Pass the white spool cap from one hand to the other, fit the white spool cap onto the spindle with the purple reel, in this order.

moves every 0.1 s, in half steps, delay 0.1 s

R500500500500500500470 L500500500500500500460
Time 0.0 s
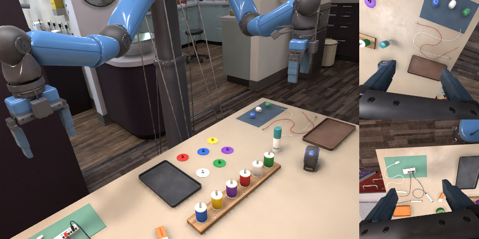C529 R416580380500600500568500574094e447538452 L595587466500600500568500574094e571552539

R505498503499500498500 L493498498497504500460
R514498507496500495500 L482498492494510500460
R525496510492500491500 L469496482493516501460
R534496515489500488500 L455494476487524501462
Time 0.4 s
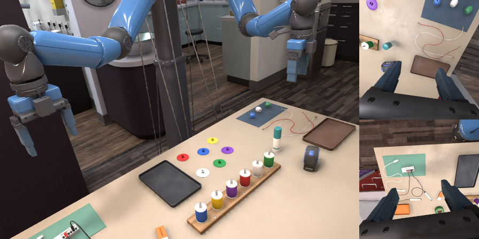C529 R418579381502600498568500574083e448539453 L592587465500600497571502570065e571553540

R543496516488500486500 L445494471483530502500
R547494517487500485500 L440494468483532502500
R548494519486500483500 L440492465483532502500
R548494519486500483500 L438494466483534502500
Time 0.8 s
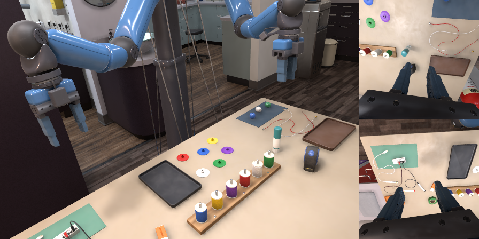C529 R429578385514598486568501574064e451550461 L578585457496599484587511548034e565555540

R547494517486500483500 L438494466483534502500
R550494518486500483500 L438492466482532500500
R548492519486500483500 L437492467480532501500
R548492519487500485500 L438492469481532503500
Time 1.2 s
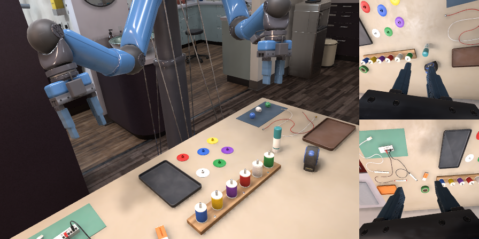C529 R440577389526593475568501573064e454558469 L564584449490596472596516523034e560555540

R548492519487500485500 L438492469483534502500
R547492517487498482500 L438492466483534502500
R546492519487498482500 L438492466483532502500
R546492519486500483500 L437492467483532502500
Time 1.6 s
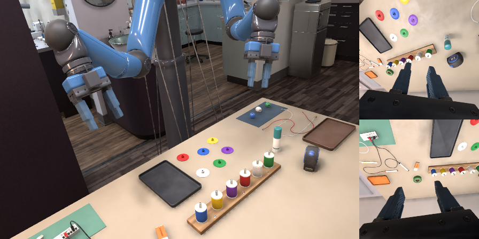C529 R450575393537586466567500574064e458565476 L550582442481591464598519495034e556554539

R548492519486500483500 L437492470481532503500
R547490520486500483500 L437492470480532501500
R547488520486500483500 L437490470482534500500
R547490520486500483500 L437490470483534502500
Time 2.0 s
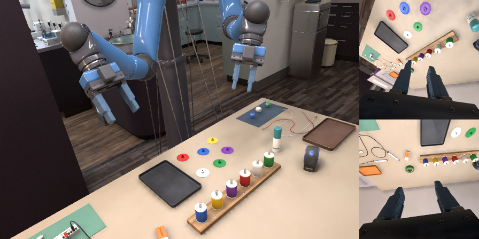C529 R460573397546578457568500573064e461569483 L537581436471586458594517471034e553553537

R547490520486500483500 L437492470483532502500
R545490521486500483500 L438492469483532502500
R545488521487498485500 L437490470481532503500
R545488521487498485500 L438490472480532501500
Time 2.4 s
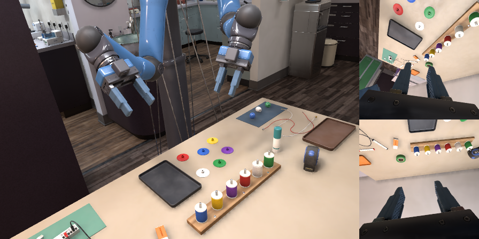C529 R470571402554567449568500573064e465574492 L523579429459580456583513446034e550549533

R545488521486500483500 L438492472482534500500
R545488521486500483500 L437490470483534502500
R540490518487500485500 L444492475486528502500
R533492516488500489500 L454494481487522501500
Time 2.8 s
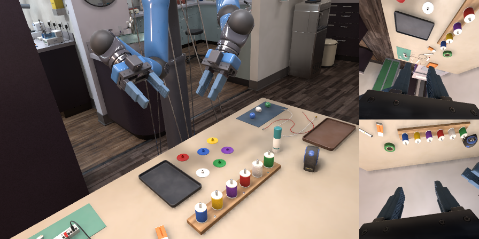C529 R480568406562554443568500573064e470577502 L509578422447574458567505425034e546541527

R523494511491500492500 L468494488490516501500
R514496507495500494500 L482496492493510501500
R507498505 L490498495497506500500
hold
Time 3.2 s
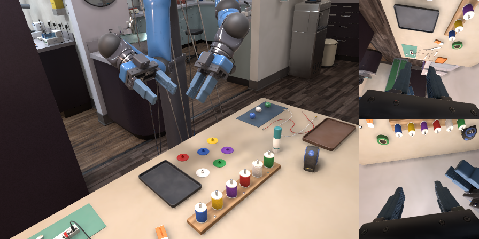C529 R485567408564547440568501573064e473579508 L503577419442571459558500418034e544535523

hold
hold
R500498500
R500502500 L501502502
R500508500e500510500 L501510502e501512502
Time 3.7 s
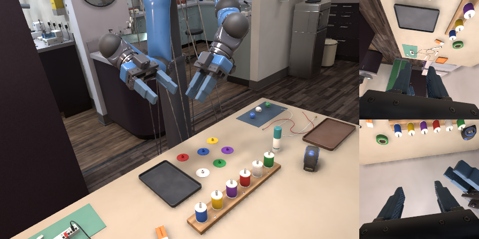C529 R485567408564547440568501573064e473579508 L503577419442571460557500418034e544534523

R501518502e499522498 L500520500e500522500
R500528500e499530498 L500528500e500532500
R500536500e500536500 L500534500e500538500
R500544500e501540502 L500544500e500540500
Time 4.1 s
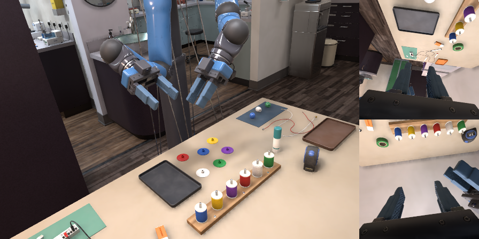C529 R485574409564548440568501573064e473585508 L503583419442571460557500418034e544540523

R500552500e501542504 L500552500e500540500
R498548501e501542504 L500548500e500540500
R498540501e500540500 L500540500e500542500
R500538500e499540498 L500536500e500542500
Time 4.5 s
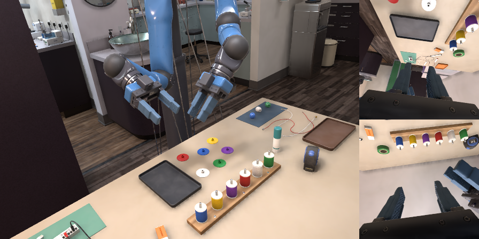C529 R485584409564547440568501573064e473594509 L503594419442571460557500418034e544549523

R500540500e500540500 L500540500e500542500
R501540502e500540500 L500542500e500542500
R501542502e500540500 L500542500e500542500
R500540500e499540498 L500538500e500542500
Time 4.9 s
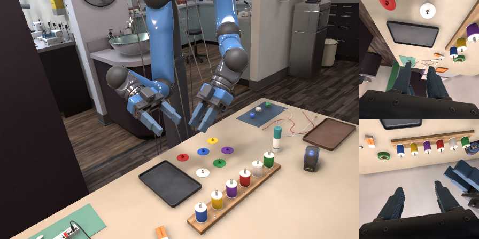C529 R485593409564547440568501573064e474601509 L503602419442571460557500418034e544556523

R500540500e499540498 L500538500e500542500
R500540500e500540500 L500540500e500542500
R500542500e500540500 L500542500e500542500
R498542501e500540500 L500542500e500542500
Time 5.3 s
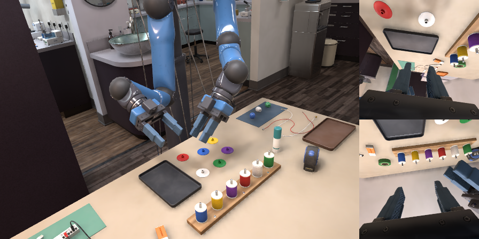C529 R485602408564547440568501573064e474611509 L503611419442571459557500418034e544566523

R498540501e500540500 L500540500e501542502
R500538500e500540500 L500538500e501542502
R500538500e499540498 L498538501e501542502
R501540502e500540500 L500540500e501542502
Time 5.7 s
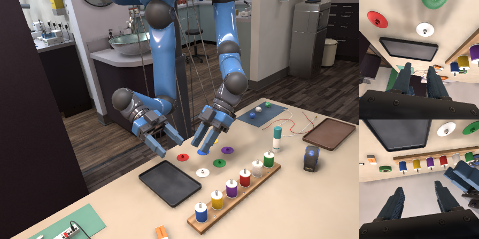C529 R485611409564547440568501573064e474620509 L503621419442571459557500418034e544575523

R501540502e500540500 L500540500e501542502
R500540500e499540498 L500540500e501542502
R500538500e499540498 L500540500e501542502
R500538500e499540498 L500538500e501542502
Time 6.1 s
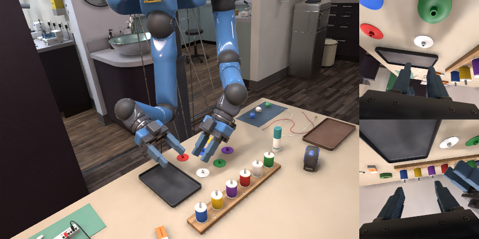C529 R485620409564548440568501573064e473629509 L503630419442571459557500418034e544584523

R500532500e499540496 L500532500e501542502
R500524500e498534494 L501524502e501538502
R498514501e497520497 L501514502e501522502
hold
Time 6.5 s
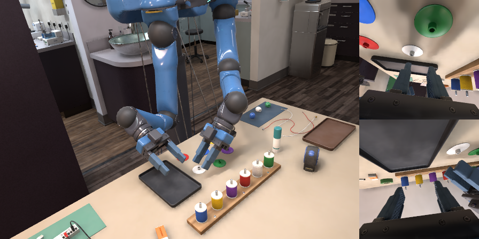C529 R485627408564548440568501573064e473638508 L503636419442571459557500418034e544593523

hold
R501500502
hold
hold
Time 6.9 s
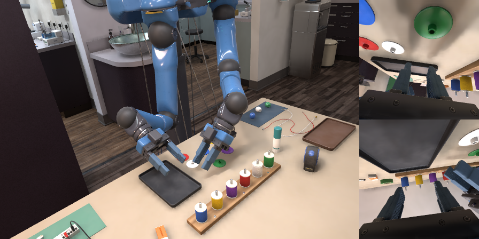C529 R485627409564547440568501573064e473639508 L503637419442571460557500418034e544594523

L492502509498506501494
L484502522498514501500
L478502535500524503500
L473502545498530504500
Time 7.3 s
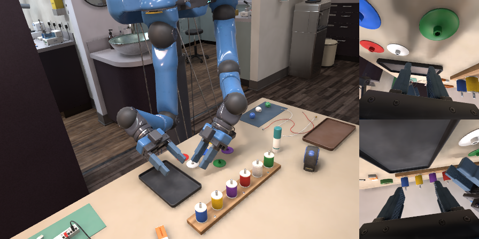C529 R485627409564548440568501573064e473639508 L501637422439570464551500414029e544595523

L473504545498528504500
L476504537500524503500
L484502524500518503500
L492500515498510501500
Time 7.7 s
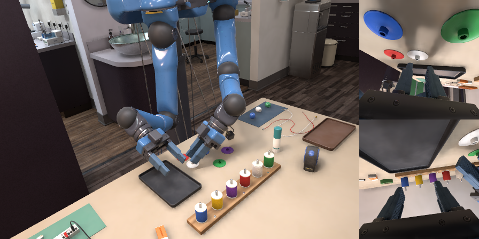C529 R485627409564547440568501573064e473639508 L495638431431568476533500406028e544598525

L497500508500504500500
hold
hold
L500500500
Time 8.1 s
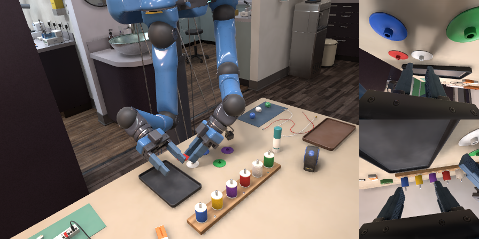C529 R485627409564547440568501573064e473639508 L494638433430568478530500405028e544598525

L500502500500500500495
L500510500
L503518500
L503518500
L500510500
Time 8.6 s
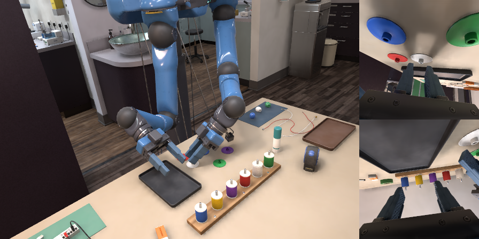C529 R485627409564547440568501573064e473639508 L495640433430568478530500405023e544598525

L498504501
hold
hold
L500500500500500500477
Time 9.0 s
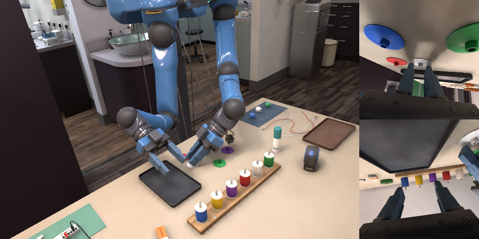C529 R485627409564547440568501573064e473639508 L495641433430568478530500405023e544598525

hold
hold
hold
hold
hold
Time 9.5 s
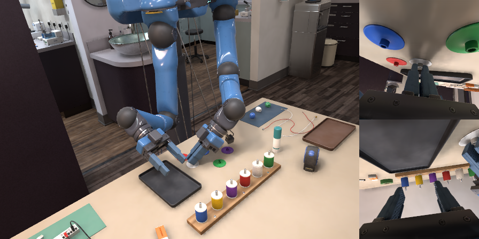C529 R485627409564548440568501573064e473639508 L495642433430568478530500405009e544598525

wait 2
R500496500 L500496500
R500486500e500486500 L500484500e500484500
R500470500e500468500 L500470500e500466500
R500456500e499458498 L501456502e500458500
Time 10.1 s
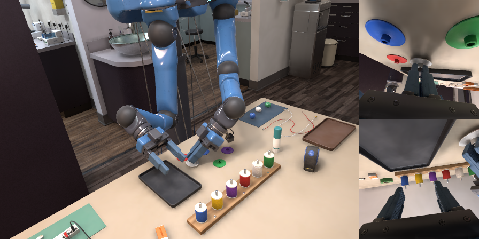C529 R485625408564548440568501573064e473638508 L495639432430568478530500405009e544597525

R500448503e499458496 L500448503e500460500
R500450503e499458496 L501450502e500460500
R500458500e499460498 L500458500e500458500
R500460500e499460498 L500460500e500460500
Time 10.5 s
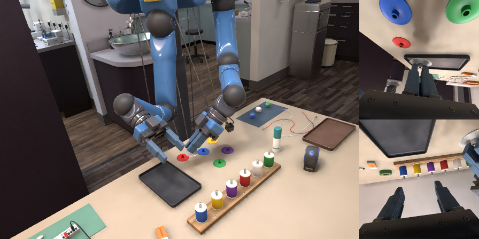C529 R485614409564548440568501573064e473628508 L495628433430568478530500405009e544587525

R500462500e500460500 L500462500e500460500
R500460500e500460500 L500460500e500460500
R500460500e500460500 L498458501e500460500
R500464500e501460502 L498464501e500460500
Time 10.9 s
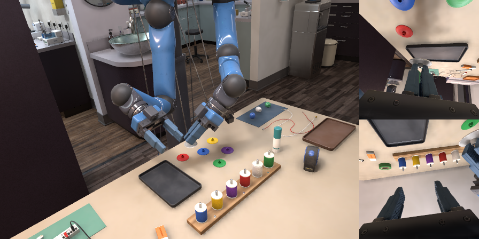C529 R485605409564548440568501573064e473619507 L495619432430568478530500405009e544578525

R500474500e502462506 L500476500e500460500
L500488500
hold
hold
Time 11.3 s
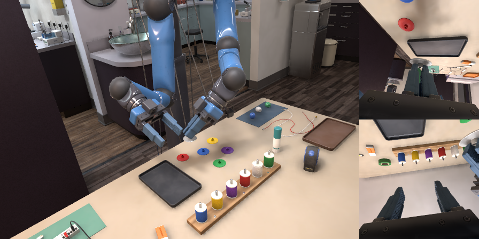C529 R485601409564547440568501573064e473612508 L495615433430568478530500405009e544571525

R500496500
hold
L502498499
L506498495500494500500
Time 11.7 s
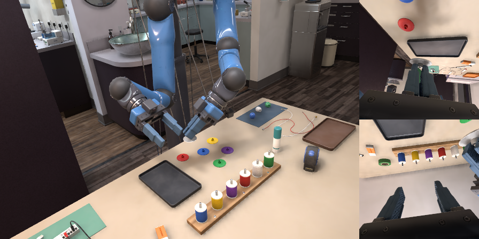C529 R485601409564548440568501573064e473612508 L495615432430568478530500405009e544571525

L514496485500488500500
L521496476500482500500
R501500502 L530492468500474500500
R511504506 L537492463500470500500
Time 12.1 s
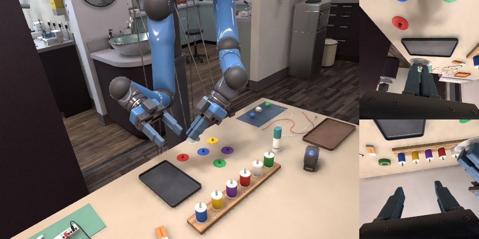C529 R485601409564548440568501573064e473612508 L499614427434568468543500410009e545572526

R523508511 L537492460500468500500
R537512518 L538492461500468500500
R548518524 L537492463499468498500
R555520526 L537492463499468498500
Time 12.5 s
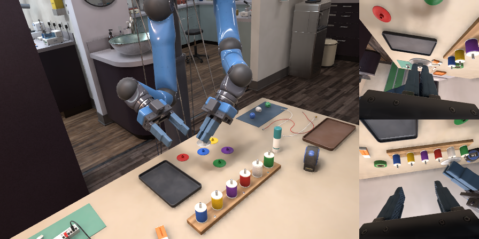C529 R491603412564548440568501573064e475613512 L507613420442568455561500421009e546572526

R558522527 L537492463500470500500
R559524528499502498500 L530492468500474500500
R558524524 L524494476500478500500
R547520512 L515496484500486500500
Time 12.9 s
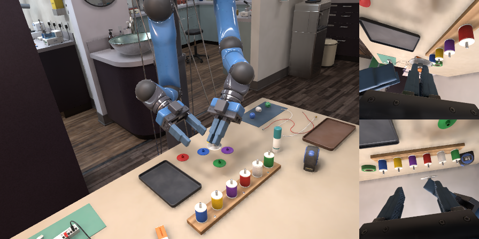C529 R504609417564547439569501573064e479613524 L514611412453568444577500436009e547571525

R537518500 L509498489499492498500
R524514495502500499500 L505500496
R512508492 L502500499500498500500
R505502496
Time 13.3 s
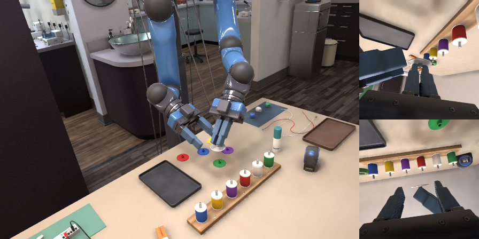C529 R512612417564547439569500572064e479613527 L516611410457568441581500441009e546570524

hold
hold
hold
R509506492500500500494
R520514483
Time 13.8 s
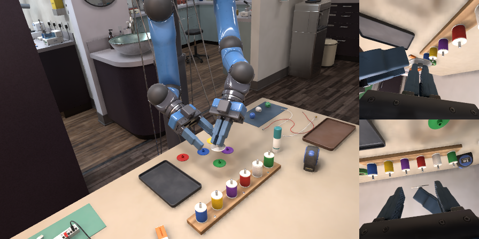C529 R512612417564547439569500572064e479613527 L516611410457568441581500441009e546570524

R524516479
R523514480
R517510486
R509506492
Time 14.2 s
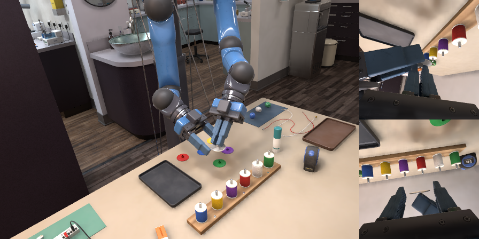C529 R517616413564547439569500572058e479613524 L516611410457568441581500441009e546570524

R505502496
hold
hold
R498500501500500500472
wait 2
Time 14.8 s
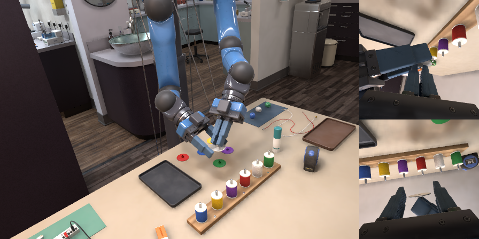C529 R518617412564547439569500572058e479613523 L516611410457568441581500441009e546570524

hold
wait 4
L498500501500500500512
hold
hold
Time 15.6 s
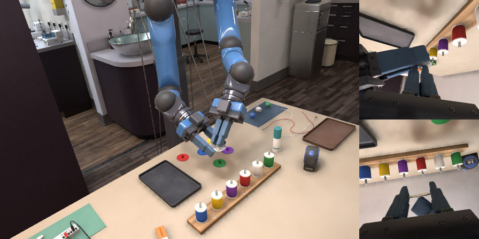C529 R518617412564547439569500572044e479613523 L516611410457568441581500441009e547571524

hold
hold
hold
L502490499
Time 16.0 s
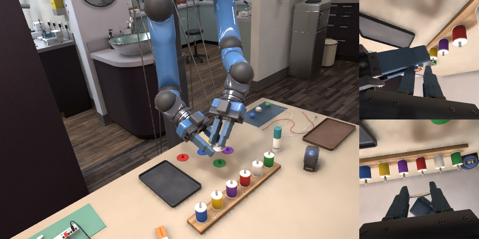C529 R518617412564547439569500572044e479613523 L516611410457568441581500441021e546571524

L503476497
L514466488494498500500
L531460475487494501500
L552470468482490500500
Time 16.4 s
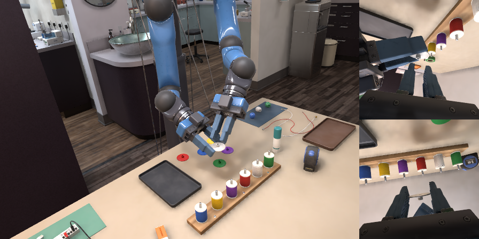C529 R518617412564547439569500572044e479613523 L519604407458566437582497443021e548570524

L569492466479490500500
R505502490 L570510474480490499500
R509506471500502500500 L561514481483490499500
R515514447500504500500 L543510489487494501500
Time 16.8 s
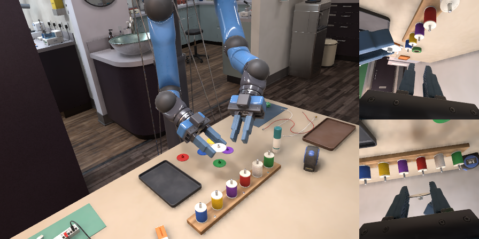C529 R519617410564547439569500572044e479613523 L532604402463557426585490449021e552571524

R519522422500508500500 L526506493493496501500
R521528418500508500500 L514504495
R517534432500506500500
R510532457500506500500 L502498499499500498500
